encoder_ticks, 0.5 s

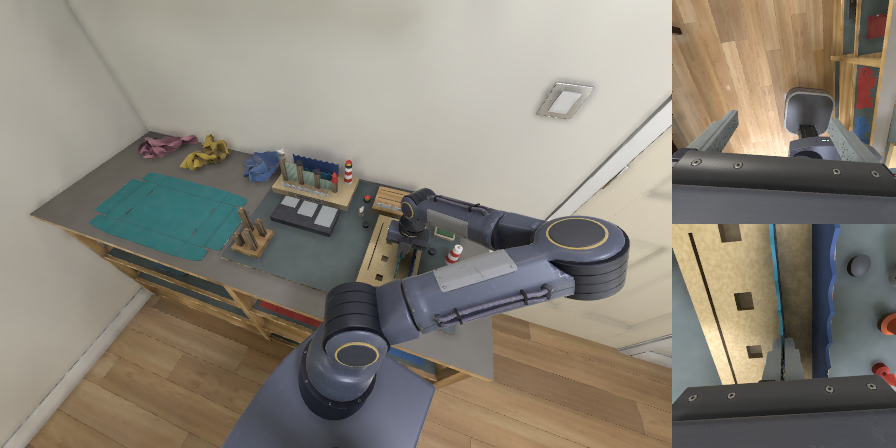R joints -30 -51 -91 120 -74 61 49, 70 -530 68, 0 0 -100, -98 -21 0, 2. L joints -10 24 -4 42 -20 115 -2, 481 292 497, 0 0 -100, 0 -100 0, 110. Torso joints 560. Base. Head -57 51. Camera 12 -65 747, 34 -52 -78, -84 -54 0
1707,1464,1018,3408,1207,2739,2604,2,1933,2326,2006,2520,1817,3357,2027,110,560,0,0,2048,1398,2634

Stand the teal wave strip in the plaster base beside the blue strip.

1706,1464,1017,3407,1208,2740,2603,18,1933,2326,2006,2520,1817,3357,2027,110,560,0,0,2048,1398,2634
